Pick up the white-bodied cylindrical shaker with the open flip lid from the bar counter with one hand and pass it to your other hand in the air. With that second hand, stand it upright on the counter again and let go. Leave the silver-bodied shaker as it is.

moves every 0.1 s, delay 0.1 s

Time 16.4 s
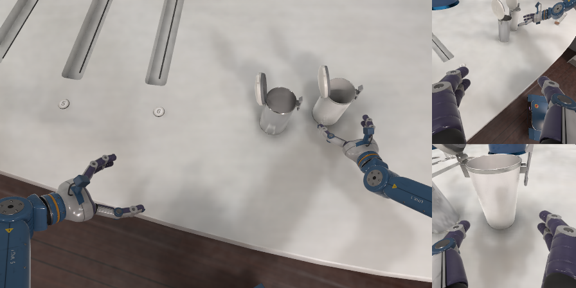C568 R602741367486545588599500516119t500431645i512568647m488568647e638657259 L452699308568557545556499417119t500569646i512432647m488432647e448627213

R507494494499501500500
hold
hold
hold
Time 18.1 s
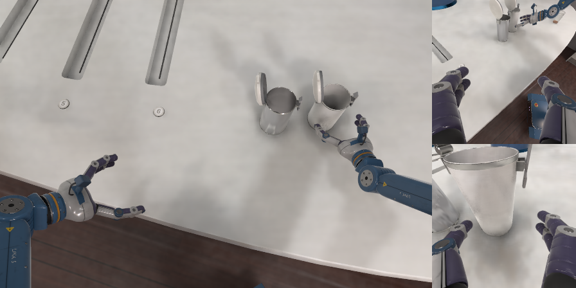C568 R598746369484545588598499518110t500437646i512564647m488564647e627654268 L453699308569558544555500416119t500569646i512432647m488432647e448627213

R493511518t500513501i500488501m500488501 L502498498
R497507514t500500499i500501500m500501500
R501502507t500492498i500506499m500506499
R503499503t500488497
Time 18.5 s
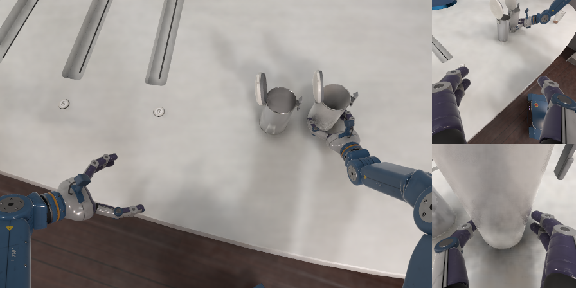C568 R593752377481545587598499521091t500446647i512555648m488555648e612657277 L452699309569558544555500416119t500569646i512432647m488432647e449627213

R503498500t500494499
Ri500502499m500502499
hold
hold
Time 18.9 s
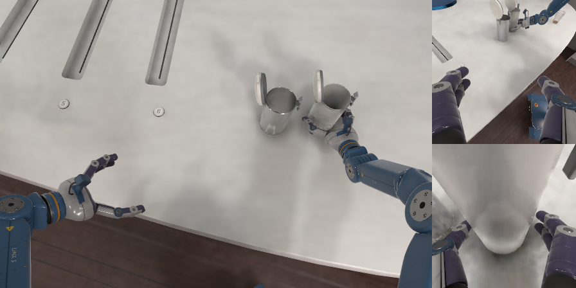C568 R593752379481545588598500521110t500436645i512563647m488563647e610658278 L452699308569558544554500416119t500569646i512432647m488432647e449627213

hold
hold
hold
R503497498
hold
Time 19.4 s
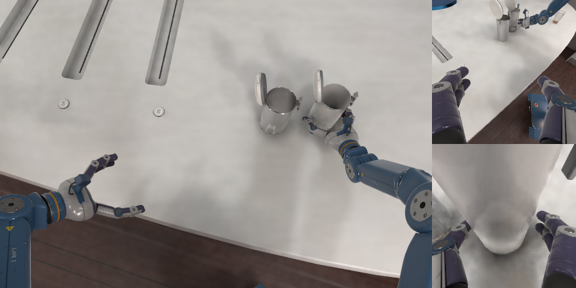C568 R593752379482545588598500521110t500436646i512563647m488563647e610658278 L452699308569558544554500416119t500569646i512432647m488432647e449628213

hold
R503498497
hold
Rt500513500i500488500m500488500
R503498498
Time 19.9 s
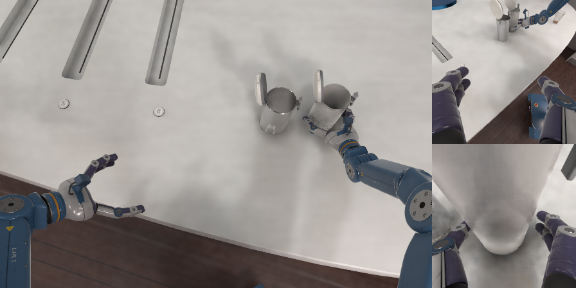C568 R593752379482545588598500521110t500436646i512563647m488563647e610658278 L452699308569558544554500416119t500569646i512432647m488432647e449628213

Ri500488500m500488500
Rt500499500i500488500m500488500
Rt500492500i500488500m500488500
Rt500497500i500499500m500499500
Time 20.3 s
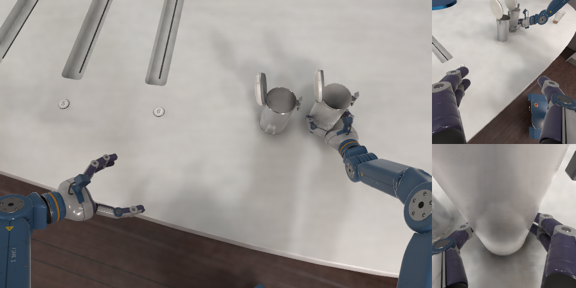C568 R593753379482545588598499521085t500445646i512547647m488548647e609658279 L452699308569558544554500416119t500569646i512432647m488432647e449628213

Rt500513501i500492500m500492500
Rt500528499i500485499m500485499
Rt500535496i500476496m500476496
Rm500475496
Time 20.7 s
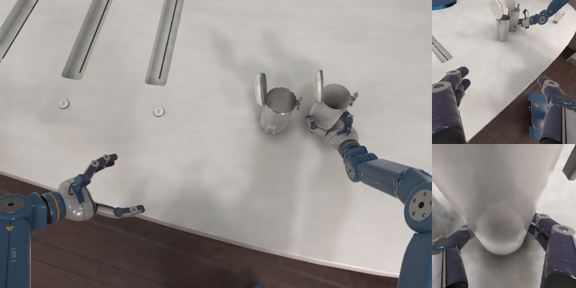C568 R593753379482545588598500521080t500446646i512544647m488544647e609658279 L452699308569558544554500416119t500569646i512432647m488432647e449628213

Rt500533495i500474495m500473495
Ri500474496m500473496
hold
R503493496501499500500 L502499497
R503486495501497500500 L503499497
R504478493500494500500 L504499498
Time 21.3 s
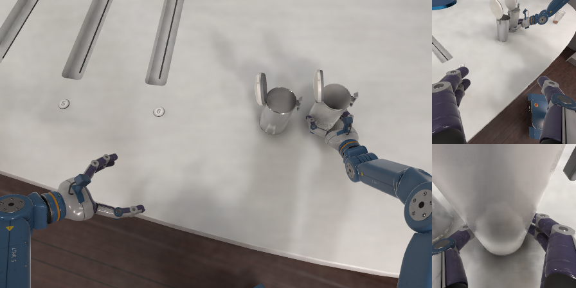C568 R593752379481545587598499521079t500447645i512543647m488544646e610658278 L452699308569558544554500416119t500569646i512432647m488432647e449628213

R505475489500491500500 L505499498
R505475485500488500500 L505500497
R504478483500486500500 L506500497501501500500
R503481483500485500500 L506500498
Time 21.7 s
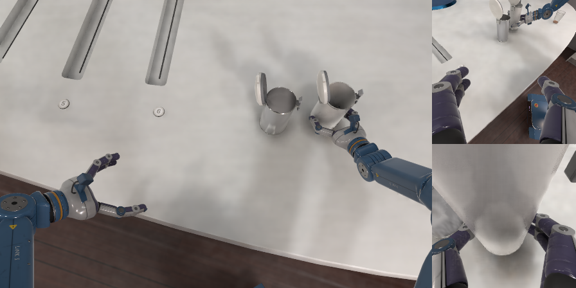C568 R593745376470545584594499534079t500447645i512543647m488544646e621654272 L454699309569558544554500416119t500569646i512432647m488432647e449628214

R503484483500486500500 L506501499
R502485483500486500500 L505501499
R501486482500486500500 L505501498500501500500
R499487480500485500500 L505500498
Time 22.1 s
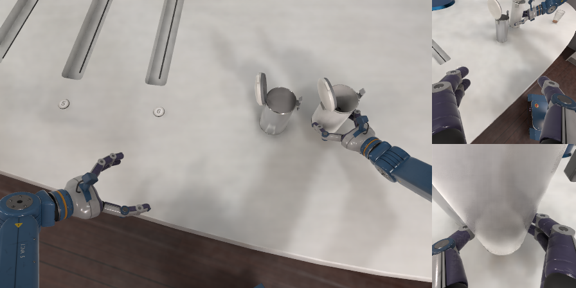C568 R592739371453545576585499553079t500447645i512543647m488544646e631655265 L456700310569558544554500416119t500569646i512432647m488432647e450628214

R497487477500484500500 L506500498
R494487475500482500500 L506500498
R492487473499481500500 L506500498501501500500
R489488472499481500500 L506501499
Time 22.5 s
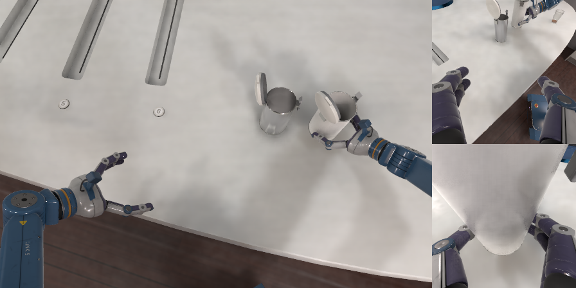C568 R588736363436544563570499572079t500447645i512543647m488544646e636656261 L457701310569558543553500415119t500569646i512432647m488432647e451629215

R485488471499481500500 L505501499
R480489470499481500500 L505500498500501499500
R477490469499482500500 L505500498
R472492468499482500500 L506500498
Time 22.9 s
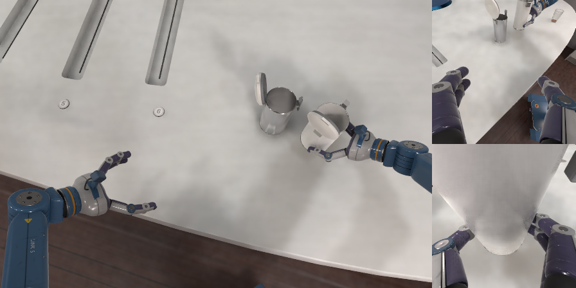C568 R579733353421544543547499588079t500447645i512543647m488544646e636655262 L459702311570557542551500414119t500569646i512432647m488432647e452630216

R467493468499481500500 L506500498
R464494469499482500500 L506500498501501500500
R460495471500483499500 L506501498
R457496473500485499500 L506501498500501500500
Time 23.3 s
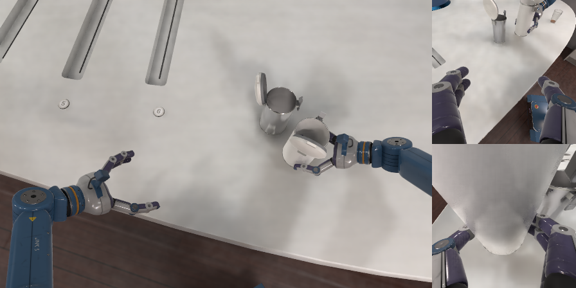C568 R564732342413544520522499598079t500447645i512543647m488544646e628651267 L461702312571557542551500414119t500569646i512432647m488432647e453630217

R456497475499487500500 L506501498
R454497477499488500500 L506501497500501500500
R453498480500489500500 L506501497
R452499482500490500500 L506501497
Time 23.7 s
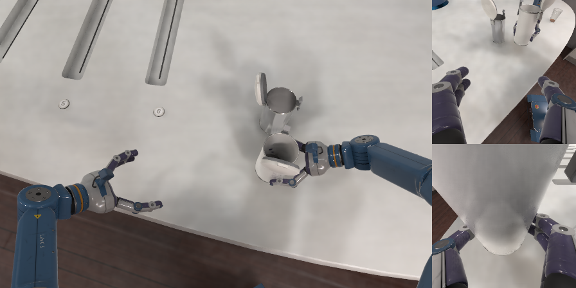C568 R543732332411545501501500600079t500447645i512543647m488544646e613645274 L463703312571557541550500413119t500569646i512432647m488432647e454631218

R451498485500491500500 L506501497
R450497487501492500500 L507501497500501499500
R449497489501492500500 L507501497
R450498492500492500500 L507502497500501500500
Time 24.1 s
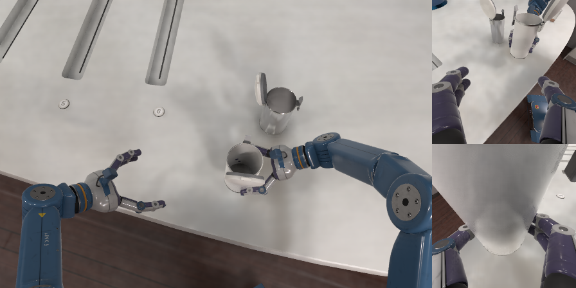C568 R521732325412545488486499599079t500447645i512543647m488544646e591642279 L464704313571557540549500413119t500569646i512432647m488432647e455632219

R448497494500492501500 L507502497500501500500
R451496496500493501500 L507502497
R457495498500494501500 L506501497
R467495499500495501500 L505501496
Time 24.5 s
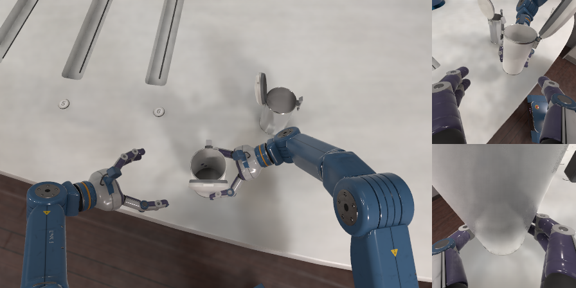C568 R499733323414545477474500596079t500447645i512543647m488544646e569645280 L466705314572557540548500412119t500569646i512432647m488432647e456633220

R477496499501496500500 L505500495500501500500
R486496499 L505500495
R493496499500500501500
R499496499500500501500
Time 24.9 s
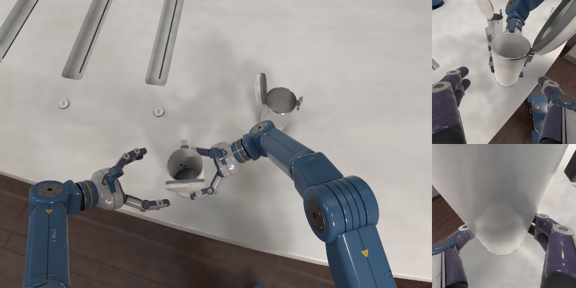C568 R487732323416545471467500594079t500447645i512543647m488544646e560649279 L467705314572557539547501412119t500569646i512432647m488432647e456633220

hold
R502497498
L503500495
hold
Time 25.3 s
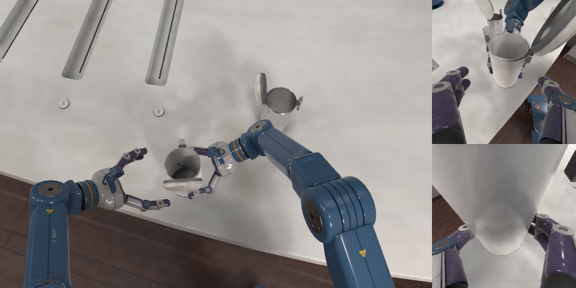C568 R486732323416545470467500594079t500447645i512543647m488544646e559650279 L467705314572557539547501412119t500569646i512432647m488432647e456633220

hold
hold
L503500494
hold
hold
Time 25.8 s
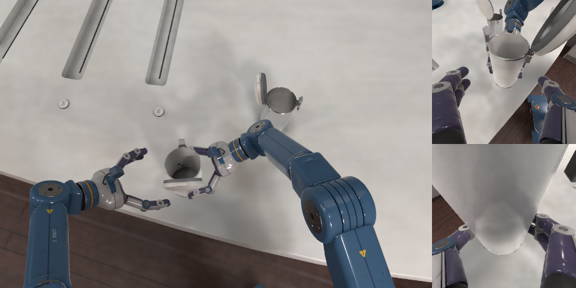C568 R486732323416545471467500594079t500447645i512543647m488544646e559650279 L467705314572557539547501412119t500569646i512432647m488432647e456633220

hold
L511504498t500497501i500502501m500502501
L519510501499499500500t500487502i500510502m500510502
L526516504499499501500t500496501i500503501m500503501
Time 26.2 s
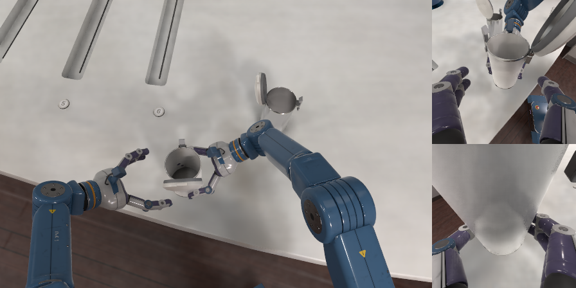C568 R486732323416545471467499594079t500447645i512543647m488544646e559650279 L469707314572557539548500412117t500567646i512433647m488433647e457633220

L529518507t500487502i500510502m500510502
L528517508t500503498i500499499m500499499
L524516507t500497500i500503500m500503500
L519512504t500506498i500496498m500496498
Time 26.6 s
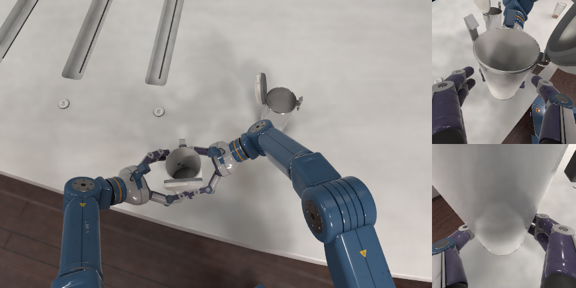C568 R486732323416545471467499594079t500447645i512543647m488544646e559650279 L480715319571559539548500412102t500559647i512440648m488440648e463638224

L514508501500499500500
L511504499
L507501497t500502499
hold
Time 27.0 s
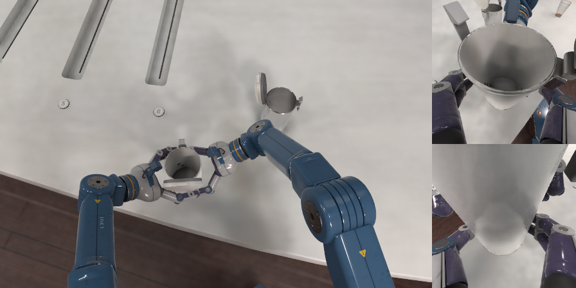C568 R486732323416545471467500594079t500447645i512543647m488544646e559650279 L484719321570559539549500413109t500563646i512437647m488437647e466642227

L503499495
hold
hold
L504500493t500493500i500506500m500506500
Lt500487500i500512500m500512500
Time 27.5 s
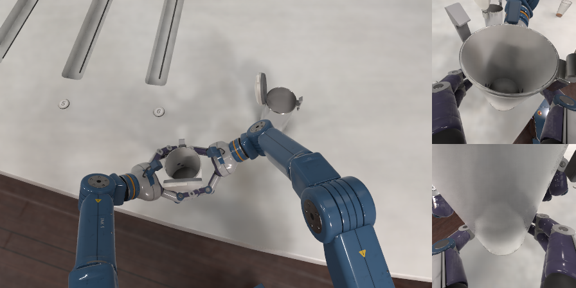C568 R486732323416545471467500594079t500447645i512543647m488544646e559650279 L484719322570559540549500413110t500564645i512437647m488437647e466642227

L504500494i500512500m500512500
Li500512500m500512500
L504500494t500496500i500512500m500512500
Lt500507500i500501500m500501500
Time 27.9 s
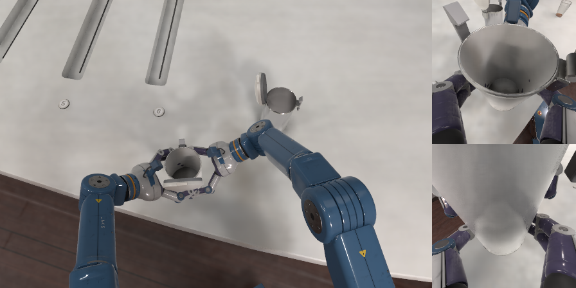C568 R486732323416545471467500594079t500447645i512543647m488544646e559650279 L484719322570559540549500413084t500552645i512451647m488451647e466642227

Lt500499501i500503500m500503500
Lt500485501i500511500m500511500
Lt500471499i500521499m500521499
Li500520498m500520498
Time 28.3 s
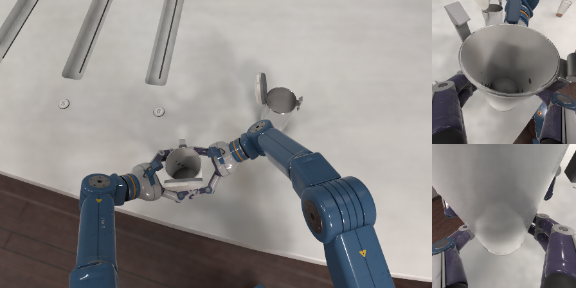C568 R486732323416545471467499594079t500447645i512543647m488544646e559650279 L484719322570559540549500413080t500552646i512454647m488454647e466642227

Lt500469495i500527496m500527496
hold
R502498498t500526498i500481497m500480497
Rt500509501i500493500m500493500
Rt500499500i500501500m500501500
R503498497t500497500i500503500m500503500
R504497497t500496500i500505500m500505500
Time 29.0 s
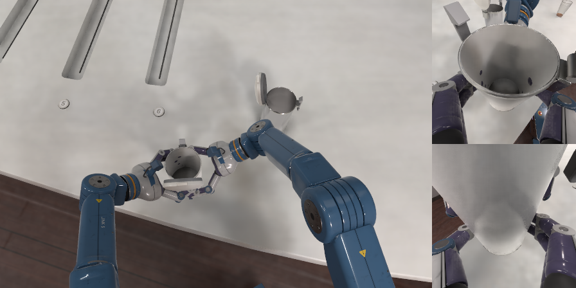C568 R486732324415545471467499594083t500445645i512544647m488545647e559650279 L484719322570559540549501413078t500551646i512455647m488455647e467642227

R510494500t500486500i500520500m500519500
R518490503i500521500m500520500 L503500493
R530484507t500492500i500515500m500514500 L504508493
R539479510t500499500i500505499 L504518493499501498500
